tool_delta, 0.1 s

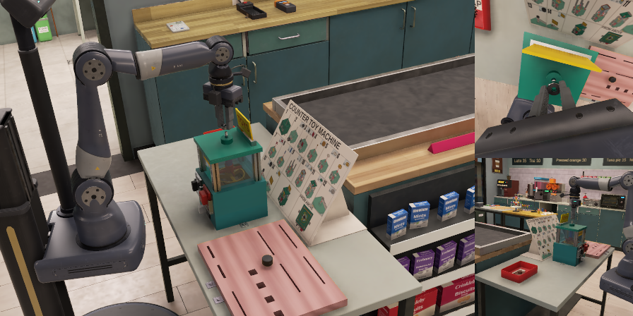R -87 719 1463, 0 100 0, 79 0 -62, 23. Base. Camera 1805, -4 50 87, 100 7 0

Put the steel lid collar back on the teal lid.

R501500505499501499477 B500500500
